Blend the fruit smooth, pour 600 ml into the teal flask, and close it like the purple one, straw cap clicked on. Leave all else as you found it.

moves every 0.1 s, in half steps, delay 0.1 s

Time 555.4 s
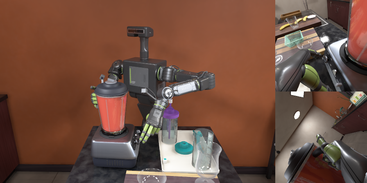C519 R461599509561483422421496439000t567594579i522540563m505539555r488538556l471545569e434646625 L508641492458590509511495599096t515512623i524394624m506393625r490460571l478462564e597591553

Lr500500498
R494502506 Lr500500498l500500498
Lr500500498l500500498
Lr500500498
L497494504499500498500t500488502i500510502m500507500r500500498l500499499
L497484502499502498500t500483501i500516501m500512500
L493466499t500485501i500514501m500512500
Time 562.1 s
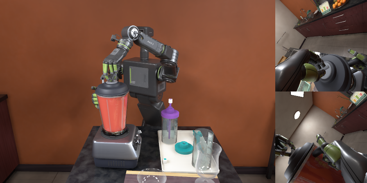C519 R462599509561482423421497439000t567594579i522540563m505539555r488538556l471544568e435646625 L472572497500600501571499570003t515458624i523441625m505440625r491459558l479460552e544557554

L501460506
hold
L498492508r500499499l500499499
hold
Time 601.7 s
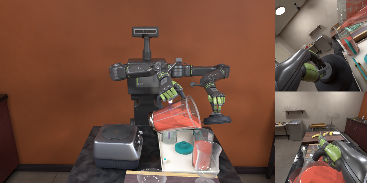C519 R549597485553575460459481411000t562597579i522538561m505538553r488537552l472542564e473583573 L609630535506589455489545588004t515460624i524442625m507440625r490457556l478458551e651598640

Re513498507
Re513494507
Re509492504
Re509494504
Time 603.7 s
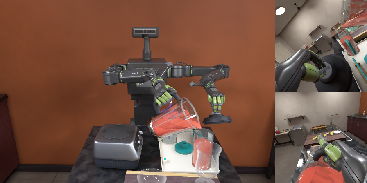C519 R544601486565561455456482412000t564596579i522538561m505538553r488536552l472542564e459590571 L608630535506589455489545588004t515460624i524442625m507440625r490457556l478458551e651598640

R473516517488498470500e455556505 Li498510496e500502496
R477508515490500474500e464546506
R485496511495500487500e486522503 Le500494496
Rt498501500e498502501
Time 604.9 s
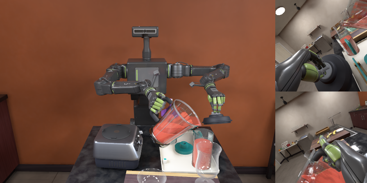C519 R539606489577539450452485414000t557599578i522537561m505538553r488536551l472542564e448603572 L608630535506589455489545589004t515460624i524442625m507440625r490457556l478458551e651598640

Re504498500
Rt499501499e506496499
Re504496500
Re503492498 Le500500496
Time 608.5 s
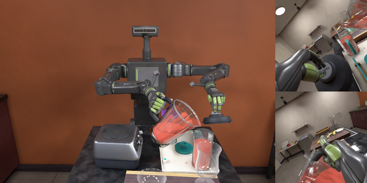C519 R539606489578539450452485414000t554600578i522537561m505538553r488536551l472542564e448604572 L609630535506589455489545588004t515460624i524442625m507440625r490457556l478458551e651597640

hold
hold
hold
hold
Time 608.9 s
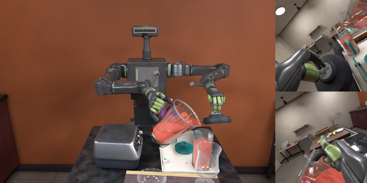C519 R539606489578538450452485414000t554600578i522538561m505538553r488536551l472542564e448604572 L609630535506589455489545588004t515460624i524442625m507440625r490457556l478458551e651597640

hold
hold
hold
hold
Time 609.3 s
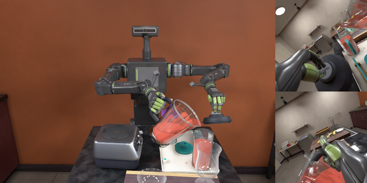C519 R539606489578539450452485414000t554600578i522538561m505538553r488536551l472542564e448604572 L609630535506589455489545588004t515460624i524442625m507440625r490457556l478458551e651597640

hold
hold
hold
hold
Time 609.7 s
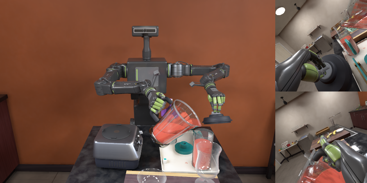C519 R539606489578539450452485414000t554600578i522538561m505538553r488536551l472542564e448604572 L609630535506589455489545588004t515460624i524442625m507440625r490457556l478458551e651597640

hold
hold
hold
hold
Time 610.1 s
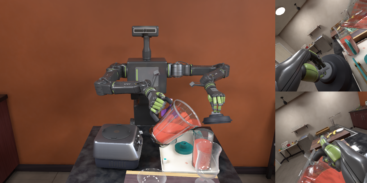C519 R539606489578539450452485414000t554600578i522538561m505538553r488536551l472542564e448604572 L609630535506589455489545588004t515460624i524442625m507440625r490457556l478458551e651597640

hold
hold
hold
hold
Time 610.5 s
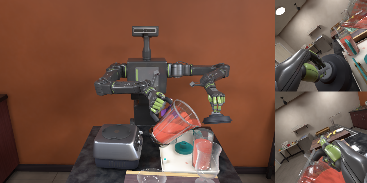C519 R539606489578539450452485414000t554600578i522538561m505538553r488536551l472542564e448604572 L609630535506589455489545588004t515460624i524442625m507440625r490457556l478458551e651597640

hold
hold
hold
hold
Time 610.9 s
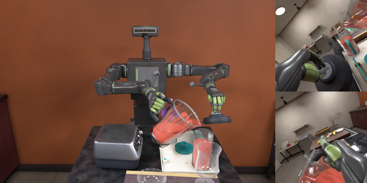C519 R539606489578539450452485414000t554600578i522538561m505538553r488536551l472542564e448604572 L609630535506589455489545588004t515460624i524442625m507440625r490457556l478458551e651597640

hold
hold
hold
hold
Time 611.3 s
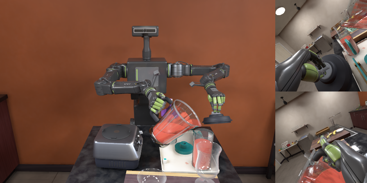C519 R539606489578539450452485414000t554600578i522538561m505538553r488536551l472542564e448604572 L609630535506589455489545588004t515460624i524442625m507440625r490457556l478458551e651597640

hold
hold
hold
hold
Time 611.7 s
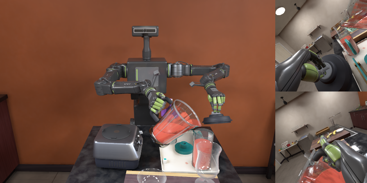C519 R539606489578539450452485414000t554600578i522538561m505538553r488536551l472542564e448604572 L609630535506589455489545588004t515460624i524442625m507440625r490457556l478458551e651597640

hold
hold
hold
hold
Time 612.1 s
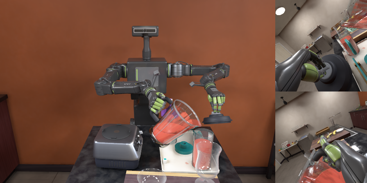C519 R539606489578539450452485414000t554600578i522538561m505538553r488536551l472542564e448604572 L609630535506589455489545588004t515460624i524442625m507440625r490457556l478458551e651597640

hold
hold
hold
hold
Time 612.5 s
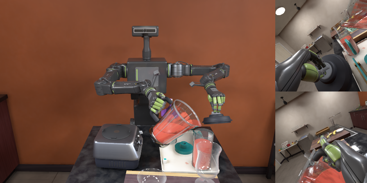C519 R539606489578539450452485414000t554600578i522537561m505538553r488536551l472542564e448604572 L609630535506589455489545588004t515460624i524442625m507440625r490457556l478458551e651597640

hold
hold
hold
hold
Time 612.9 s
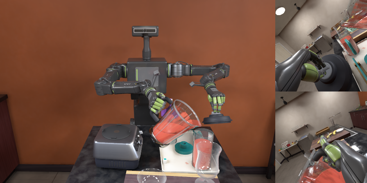C519 R539606489578539450452485414000t554600578i522538561m505538553r488536551l472542564e448604572 L609630535506589455489545588004t515460624i524442625m507440625r490457556l478458551e651597640

hold
hold
hold
hold
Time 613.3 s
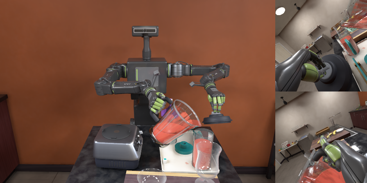C519 R539606489578539450452485414000t554600578i522538561m505538553r488536551l472542564e448604572 L609630535506589455489545588004t515460624i524442625m507440625r490457556l478458551e651597640

hold
hold
hold
hold
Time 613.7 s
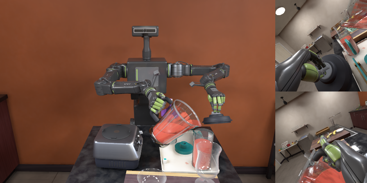C519 R539606489578539450452485414000t554600578i522538561m505538553r488536551l472542564e448604572 L609630535506589455489545588004t515460624i524442625m507440625r490457556l478458551e651597640

hold
hold
hold
hold
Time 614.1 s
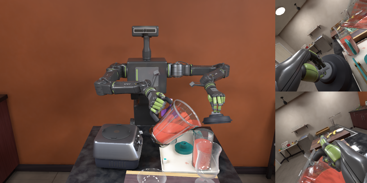C519 R539606489578539450452485414000t554600578i522538561m505538553r488536551l472542564e448604572 L609630535506589455489545588004t515460624i524442625m507440625r490457556l478458551e651597640

hold
hold
hold
hold
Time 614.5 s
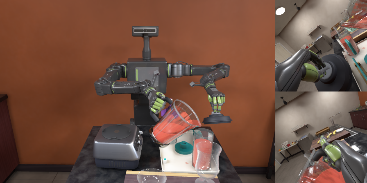C519 R539606489578539450452485414000t554600578i522538561m505538553r488536551l472542564e448604572 L609630535506589455489545588004t515460624i524442625m507440625r490457556l478458551e651597640

hold
hold
hold
hold
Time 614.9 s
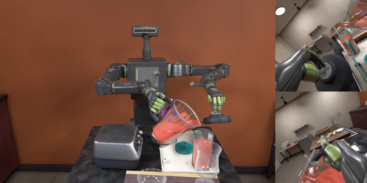C519 R539606489578539450452485414000t554600578i522538561m505538553r488536551l472542564e448604572 L609630535506589455489545588004t515460624i524442625m507440625r490457556l478458551e651597640

hold
hold
hold
hold
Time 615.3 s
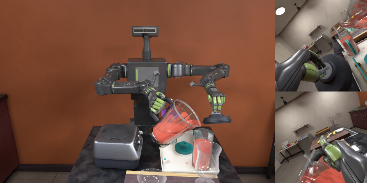C519 R539606489578539450452485414000t554600578i522538561m505538553r488536551l472542564e448604572 L609630535506589455489545588004t515460624i524442625m507440625r490457556l478458551e651597640

hold
hold
hold
hold
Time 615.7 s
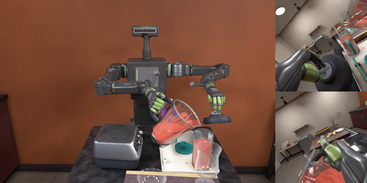C519 R539606489578539450452485414000t554600578i522538561m505538553r488536551l472542564e448604572 L609630535506589455489545588004t515460624i524442625m507440625r490457556l478458551e651597640

hold
hold
hold
hold
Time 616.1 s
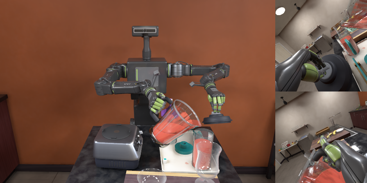C519 R539606489578539450452485414000t554600578i522538561m505538553r488536551l472542564e448604572 L609630535506589455489545588004t515460624i524442625m507440625r490457556l478458551e651597640

hold
hold
hold
hold
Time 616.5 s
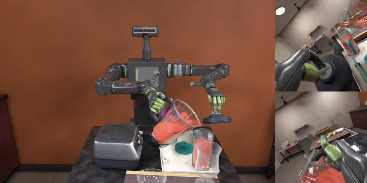C519 R539606489578539450452485414000t554600578i522538561m505538553r488536551l472542564e448604572 L609630535506589455489545588004t515460624i524442625m507440625r490457556l478458551e651597640

hold
hold
Lt503484494i498509497
hold
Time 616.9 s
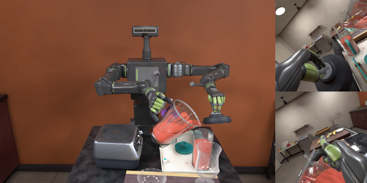C519 R539606489578539450452485414000t554600578i522538561m505538553r488536551l472542564e448604572 L609630535506589455489545588004t515460624i524442625m507440625r490457556l478458551e651597640

hold
hold
hold
hold
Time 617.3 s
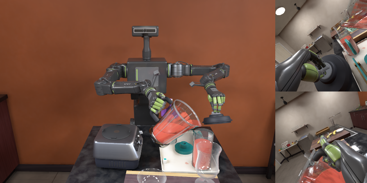C519 R539606489578539450452485414000t554600578i522538561m505538553r488536551l472542564e448604572 L609630535506589455489545588004t515460624i524442625m507440625r490457556l478458551e651597640

hold
hold
hold
hold
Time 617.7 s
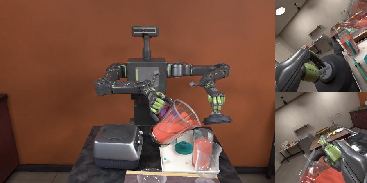C519 R539606489578539450452485414000t554600578i522537561m505538553r488536551l472542564e448604572 L609630535506589455489545588004t515460624i524442625m507440625r490457556l478458551e651597640

hold
hold
hold
hold
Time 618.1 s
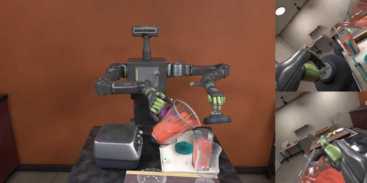C519 R539606489578539450452485414000t554600578i522538561m505538553r488536551l472542564e448604572 L609630535506589455489545588004t515460624i524442625m507440625r490457556l478458551e651597640

hold
hold
hold
hold
